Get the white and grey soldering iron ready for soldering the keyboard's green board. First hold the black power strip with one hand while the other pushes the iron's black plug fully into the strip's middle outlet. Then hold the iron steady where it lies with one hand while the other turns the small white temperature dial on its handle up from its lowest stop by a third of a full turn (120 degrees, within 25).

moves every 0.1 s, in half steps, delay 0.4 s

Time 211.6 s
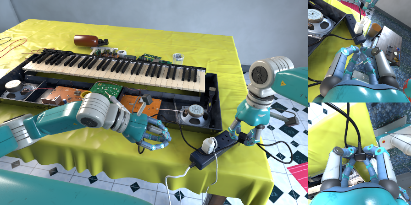C541 R568614346499600495401499489028t500480623i521500623m500521623r478500623e591549281 L514615340586550500546421458007t500511623i510500623m500490623r490500623e403619347

R464502509500524500500 L535508498
R479500504 L520504499
R493498499501504502500
hold
R499498498500500500500 L499496498
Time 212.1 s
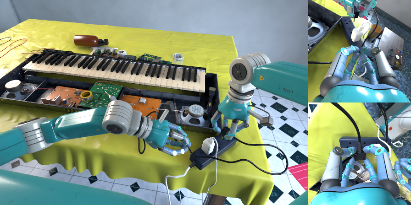C541 R557615351499600497402499519028t500480623i521500623m500521623r478500623e587548288 L528620339586550500546421458007t500511623i510500623m500490623r490500623e414619344

hold
hold
R497502495 L514502497
R494508492500498500500 L528506497
R493514490e498498501 L532510497
